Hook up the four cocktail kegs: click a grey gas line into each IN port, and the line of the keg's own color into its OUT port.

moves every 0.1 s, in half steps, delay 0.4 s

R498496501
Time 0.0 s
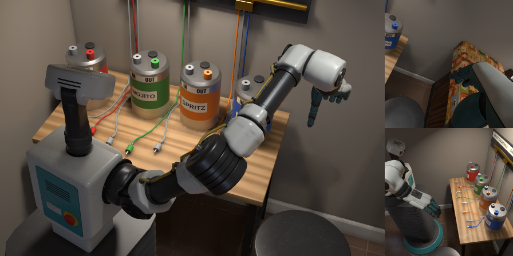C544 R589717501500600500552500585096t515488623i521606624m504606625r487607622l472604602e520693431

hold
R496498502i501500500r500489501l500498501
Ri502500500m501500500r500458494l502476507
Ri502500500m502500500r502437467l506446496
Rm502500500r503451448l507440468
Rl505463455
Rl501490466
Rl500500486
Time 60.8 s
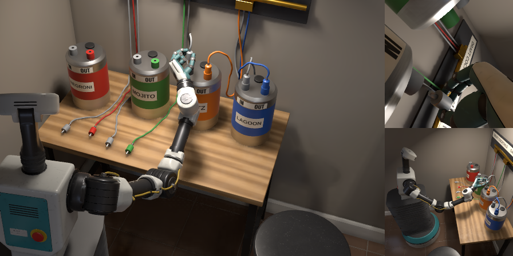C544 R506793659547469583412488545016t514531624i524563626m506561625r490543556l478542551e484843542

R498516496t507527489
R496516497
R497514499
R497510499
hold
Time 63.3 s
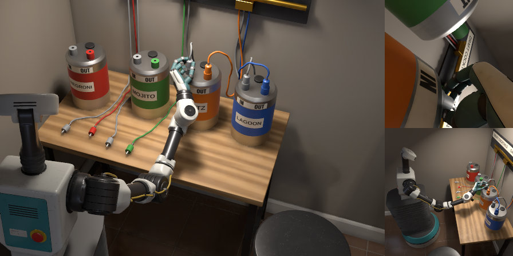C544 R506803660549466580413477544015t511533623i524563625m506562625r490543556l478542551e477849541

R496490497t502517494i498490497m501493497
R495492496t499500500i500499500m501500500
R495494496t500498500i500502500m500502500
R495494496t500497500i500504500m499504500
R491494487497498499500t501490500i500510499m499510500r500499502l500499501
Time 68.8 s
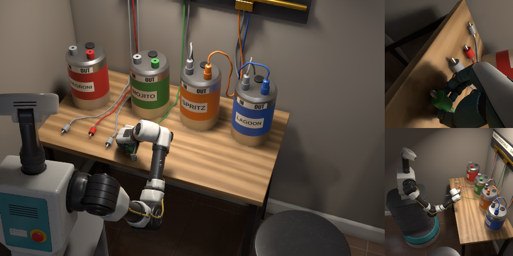C544 R450874614513591539405500532018t514530624i524563626m506562625r490540564l479539557e472864522

R501418502519498497500
R504398503531498495500r500501497l500501498
R506386508537498494500
R508386511539498493500t504523492i498486495m499491496r499501498l500501498
R512388519542498494500t504525491i498485495m499490496r499501499
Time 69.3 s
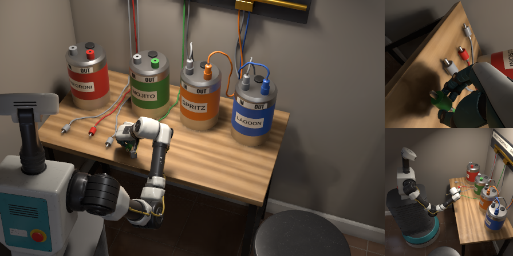C544 R450868614513590541405499531018t514530624i524563626m507562625r491540560l479540554e473863524

R513394525540498495500t505528489i497484494m499489495l500501499
R516400530540498495500r500501499
R518402534542498494500i496483494r500502499
R520408537542498494500
R521414539541498492500
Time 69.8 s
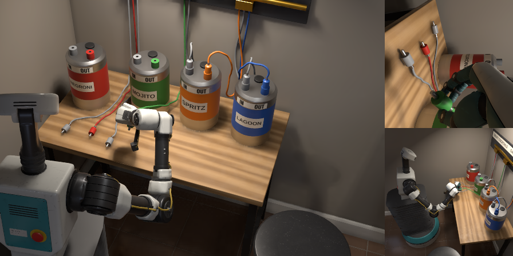C544 R453839618516571568404494529017t514530624i525562626m506561624r490541557l478541551e481858526

R522418545541498492500
R524426549542498494500
R523432551542500494500
R522440554542500494500
R521446557542498494500
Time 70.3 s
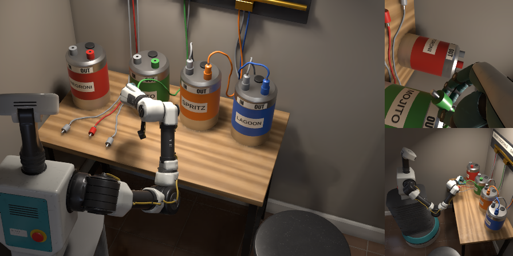C544 R458815629518542589403490524016t515531624i524563626m505561624r490543556l478542551e486851531

R522454559542498494500
R521460561542498494500
R520468564542498494500t503526490i497482493
R519476565541498492500
R517484566541500492500
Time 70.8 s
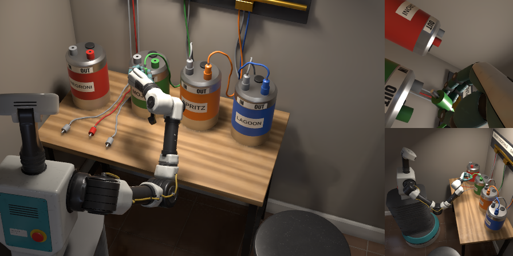C544 R465799643518507598403488518016t515531624i524563626m505561624r490543556l478542551e484849536

R513492559537500494500
R508498550533500494500
R507500539522502495500
R503502532514502497500
R501500520
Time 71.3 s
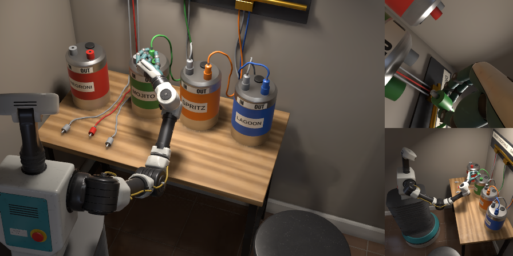C544 R470792660515473595402487512016t514530624i524563626m505561624r490543556l478542551e474846545

hold
hold
hold
hold
hold
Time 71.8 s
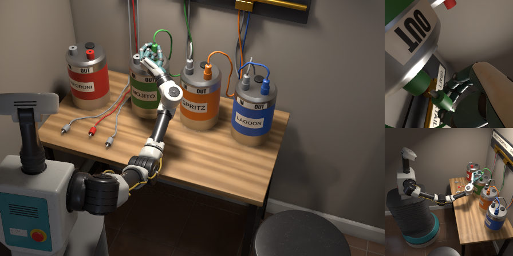C544 R472793669514459590401488510016t514530624i524563626m505561624r490543556l478542551e468840553

R502508495502500499500i497482493m500491496
R502522492504500498500
R501528493
R500522496
R499518498
R497516499
R496516497
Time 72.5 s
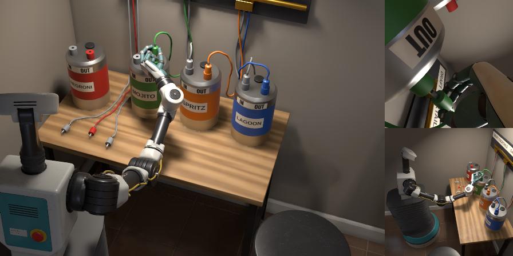C544 R473796668514458590401488510016t514530624i523563626m505561624r490543556l478542551e468841552

R496514497
hold
hold
R500508500
hold
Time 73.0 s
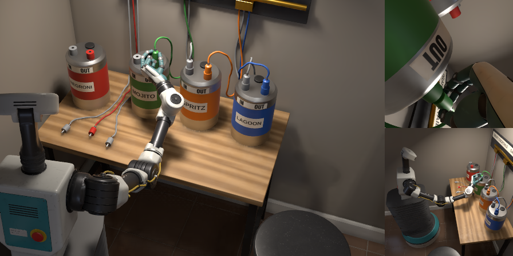C544 R473801668514457589401488510016t514531624i523563626m505561624r490543556l478542551e467843551

hold
R499516498497500504500t507531487i497478491m501487494
R500524500498500508500t507533486
R498528501498500513500i497477491
R498528501498502513500i497477490
R500536500496502514500m500486493
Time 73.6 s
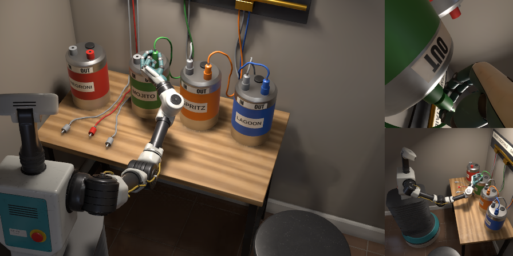C544 R473801668514457589401488510016t513531624i523563626m505562625r490543556l478542551e467843551

R501540502495500512500t508533484i496481492m499484492
R504538503495500507500
hold
hold
hold
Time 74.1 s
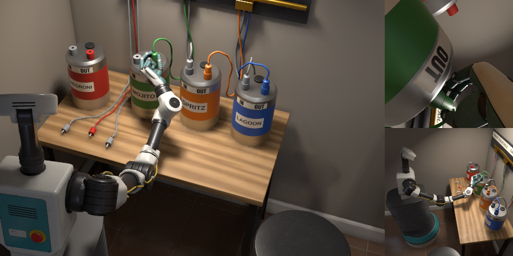C544 R472803668518457589403479509015t510532623i526562626m506564625r490543556l478542551e465844551

R503534501
R505536502494502501500
hold
R499530503
R498530501
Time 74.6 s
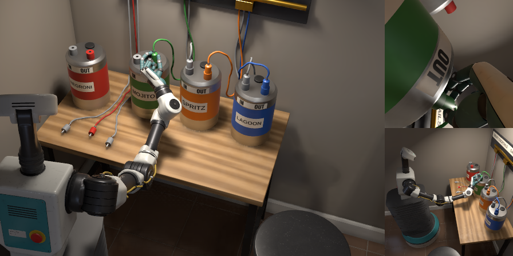C544 R472804668519457588403475508015t507534622i526563626m505565626r490543556l478542551e464844551

R499530498
hold
R500530500
hold
hold
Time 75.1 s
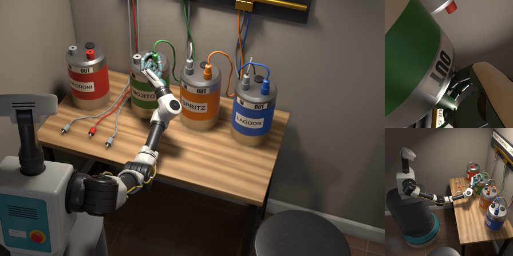C544 R473805668519458588404474509015t507535622i526563626m505566626r490543556l478542551e464845551

R500518500494502494500
R499504498493502488500
R499492498494500485500
R498482496497500486500
R498482496499500489500
Rt507531486m500484493
hold
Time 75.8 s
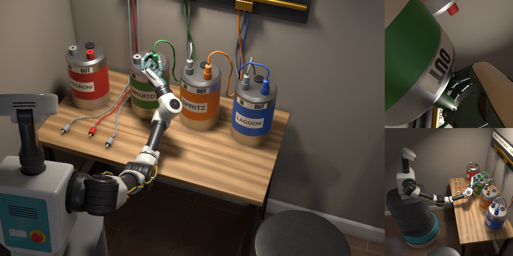C544 R473804668518458589403479510015t509534622i526563626m505565625r490543556l478542551e465845550

hold
R496492497t503524490i495484494m500490495
R496496497t501508498i498494499m500497499
Rt500499500i500501500m500501500
R495496496t500497500i500503500m500503500
R493494488497500499500t499496500i500505500m500505500
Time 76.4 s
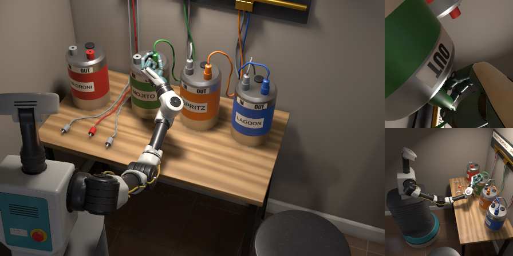C544 R473803668516459590402484510014t512534623i527564626m505562625r490543556l478542551e467845550

R492496477494500501500t501487500i499511499m501511500r500498503l501498502
R489498470485500501500t502488501i497508499r500497504l500499503
R485498467477500503500t502492501i497504499m501505500r500500505l500498506
R479500461470500502500t501498501i498499500r500499503l500499504
R474506455465498503500i499499500r500500502
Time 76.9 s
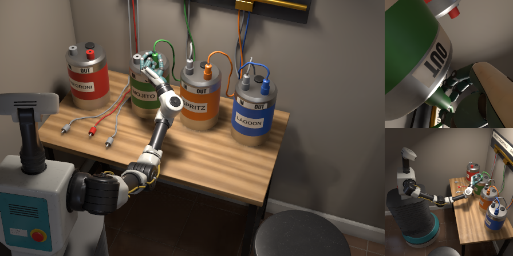C544 R472802667516458590402485510021t512530623i528568626m505565625r490543556l478542551e467845549

R468512452462498504500t501501500r500500502l500500502
R463516452460498505500r500500502
R459522452460500505500r500500502
R456526451462500504500r500500502l501500501
R454534452460498505500r500500502l501500501
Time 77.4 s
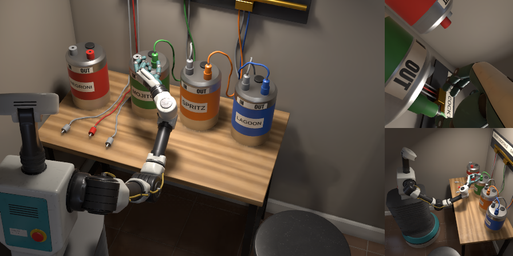C544 R468804658516478596402485513040t514519624i524574625m506574625r490541562l478540557e471851542

R452536453460498505500
R452540456460500505500r500499501
R451542454462500504500
R450544456462498504500
R451546458460498505500
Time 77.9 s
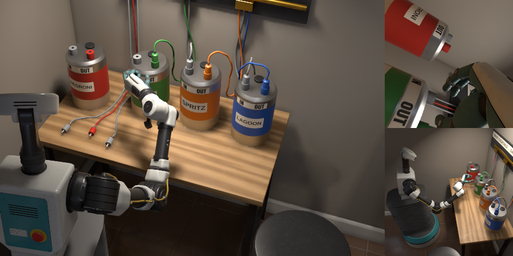C544 R459811648517509598403486518039t515520624i524574625m506574625r490541565l478539559e476854535

R450550461459498504500
R451552463459500504500
R453554466462500504500
R456554469462500504500
R461554473462498504500
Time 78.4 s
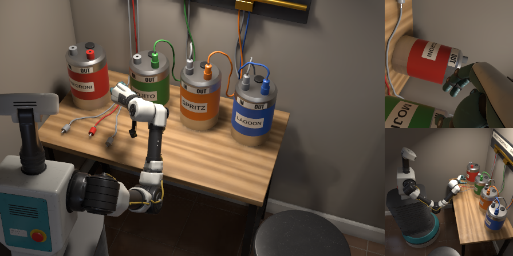C544 R446825635515545588403489522039t515520624i524574625m506574625r490540566l479539559e471857535

R465554476462498504500
R468554478462500504500
R471554484462500504500
R476554488460500505500
R482550491462500504500
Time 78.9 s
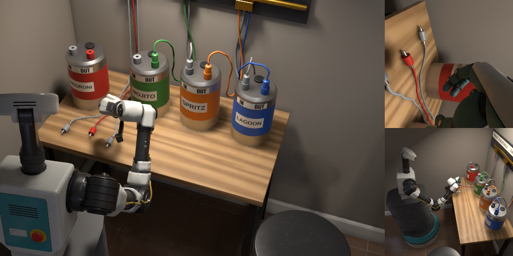C544 R435841626513573567403494525039t515520624i524574625m506574625r490540566l479539559e461859536

R488544495470500502500
R494534497480500501500
R496516497
hold
hold
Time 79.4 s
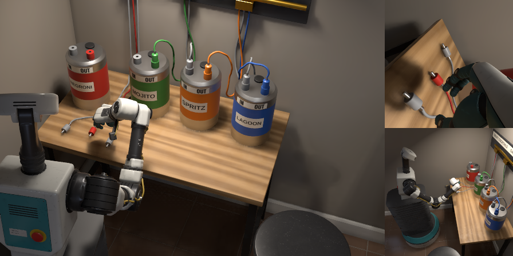C544 R429856622509592539404498526039t515520624i524574625m506574625r490540566l479539559e454858539

hold
hold
R500498500
R500500500
hold
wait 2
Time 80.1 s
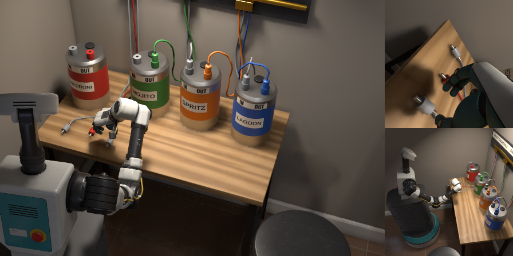C544 R428861621508595531404500526039t515520624i524574625m506574625r490540566l479539559e453858540

R500512500
R500528504498500501500
R501542506
R501542506t500504500i500495500m500496500
R500536504
R499526503t500504500i500495500m500496500
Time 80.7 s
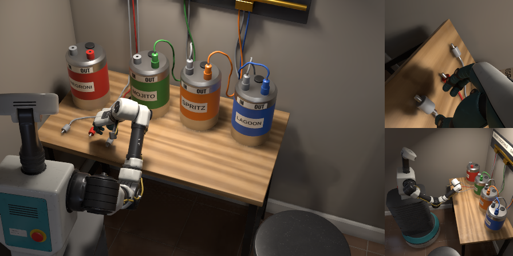C544 R428862621508595531404500526039t515520624i524574625m506574625r490540566l479539559e453858539

R498516501t500504500i500495500m500496500
R497510499i500496500m500496500
Rt500504500i500495500m500496500
R499500498499502498500t500504500i500495500m500496500
Rt500504500i500495500m500496500
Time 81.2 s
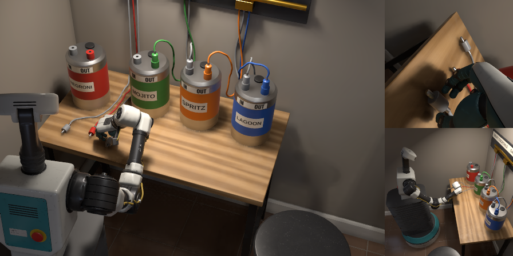C544 R429872623508595530404500526031t515524624i524569625m506570625r490540566l479539559e453860537

R499496498500500500500t500499500i499500500m500496500
Rm500498500
Rt501512497i499494498m500497498r500500499
Rt502523493i499488496m500493496r500500497l500500497
R497486499t501519494i499490497m500494497
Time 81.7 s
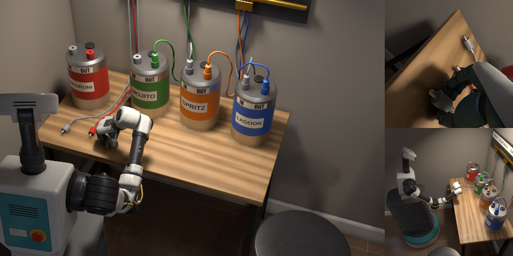C544 R429874623508595529404500527021t515527625i524564626m506564625r490540566l479539559e453861536

R497464499502500499500t502519494i498489497m500493497r500500497
R498436501512502496500t503519494i498488496r500500497l501501498
R501412502524502494500m500492497r500500497l501501498
R504396503532504492500t503520493r500500497l501501498
R506392506536504490500t504521493i497488496r500500497l500500498
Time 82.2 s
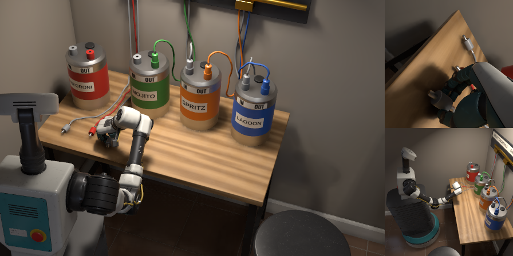C544 R429873623508595529404500527018t514530624i524563625m506562624r490540563l479540557e453860536

R506396511536504490500t504523493i497487496m499492497l500500498
R508400516536504490500t505525491i497485495m499490496r500501498l500500498
R510404519536504490500t505527490l500501498
R512406523536504492500t505526490i497484494m500489495
R514408527538502491500r499501499
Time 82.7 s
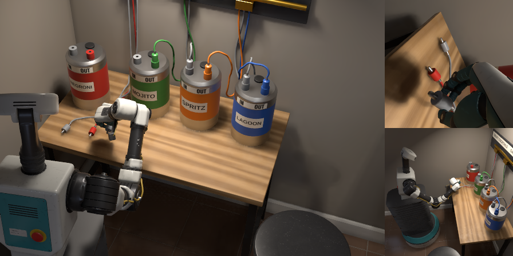C544 R430852625514587548404499529017t514530624i525563625m506562624r490540559l479541554e454858539

R516414530537504489500i496483494m500490496
R516420535537504489500
R517424536538504491500r500502499
R518430538538504491500
R522434541538504491500
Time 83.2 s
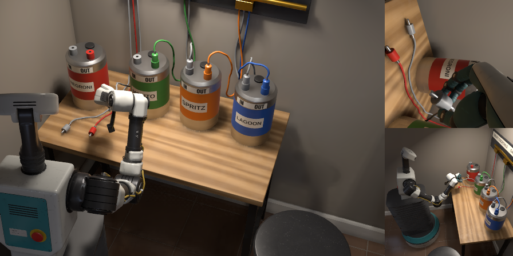C544 R434827631522566572405497531016t515531624i525563625m506561624r490541557l478541551e455854544

R521440543536504490500
R522444545537504489500
R521454548537504489500
R522458550538504491500
R523464551538502491500
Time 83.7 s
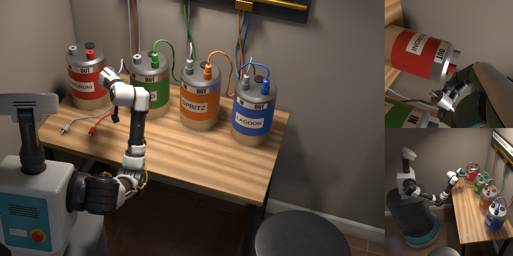C544 R439808642529538588406495534016t515531624i524563625m506561625r490543556l478542551e458850548

R524470553538502491500
R522480554538504491500
R519486553538504491500
R517492550534504491500
R518496543529504491500
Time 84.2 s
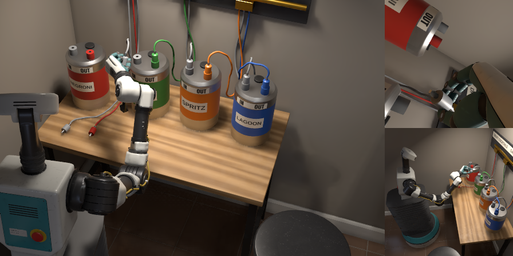C544 R446796655534506594406492534016t515531624i524563625m506561625r490543556l478542551e459848549

R517500536523504492500
R512504532516504496500
R509502525510504497500
R504498512
hold
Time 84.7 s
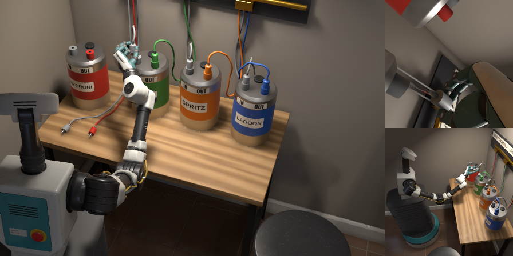C544 R452792669535476590406488533016t515531624i524563625m506561625r490543556l478542551e456846552

hold
hold
hold
hold
R496494497
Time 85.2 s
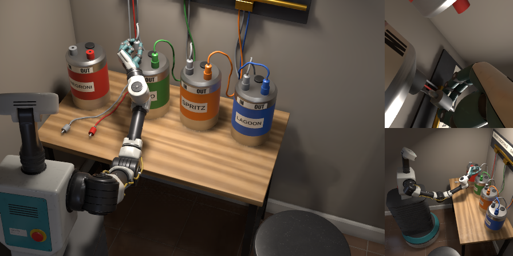C544 R454793674537469588407488535016t515531624i524563625m506561625r490543556l478542551e453844554

R494492497
hold
hold
hold
R498506496506498499500
R502518499511498499500
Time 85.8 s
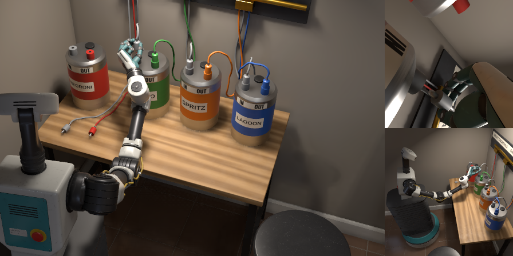C544 R454793674537469588407488535016t515531624i524563625m506561625r490543556l478542551e452843554

R502526499509500500500
R499520498
R498516496
R498516496
R496516497
